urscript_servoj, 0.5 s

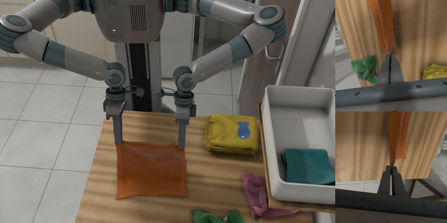R joints 106 14 -115 108 77 -68 12, 609 -9 179, 34 -2 -94, 94 -6 34, 6. L joints 107 43 -119 117 73 -62 -16, 623 225 176, 34 -2 -94, -94 6 -34, 3. Torso joints 725. Base. Camera 1388 198 1184, -68 -2 -74, -2 100 -1
servoj([1.8461, 0.2370, -2.0157, 1.8923, 1.3457, -1.1797, 0.2093]) # right
rq_move(244) # right
servoj([1.8645, 0.7583, -2.0821, 2.0390, 1.2706, -1.0863, -0.2740]) # left
rq_move(248) # left
set_torso([0.725])
set_base([0.000, 0.000, 0.0000])

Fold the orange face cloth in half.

servoj([1.7519, 0.2009, -2.1009, 2.1612, 1.0081, -1.2969, 0.6090]) # right
rq_move(241) # right
servoj([1.7126, 0.8038, -2.1250, 2.3162, 0.8223, -1.1685, 0.0965]) # left
rq_move(253) # left
set_base([0.000, 0.000, 0.0001])
